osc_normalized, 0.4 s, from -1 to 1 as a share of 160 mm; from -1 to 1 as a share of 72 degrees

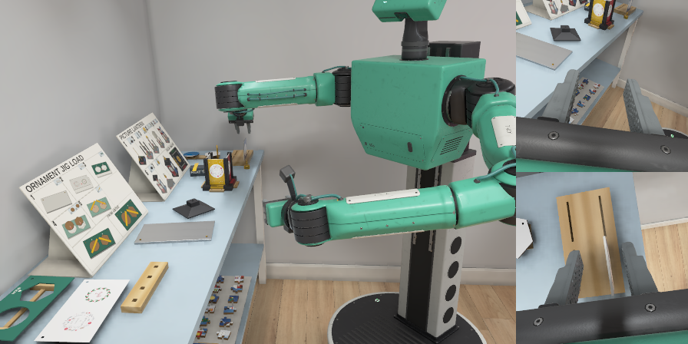R 125 -859 155, -36 -42 -84, -75 66 0, 41. L 609 61 231, -30 -93 -20, -95 31 1, 47. Base. Camera 1156 821 637, -52 -79 -33, -83 56 -5

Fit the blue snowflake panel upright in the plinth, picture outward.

[-0.003, 0.004, -0.021, 0.000, 0.000, 0.000, 0.26, 0.000, 0.000, 0.000, 0.000, 0.000, 0.000, 0.15, 0.000, 0.000, 0.000]
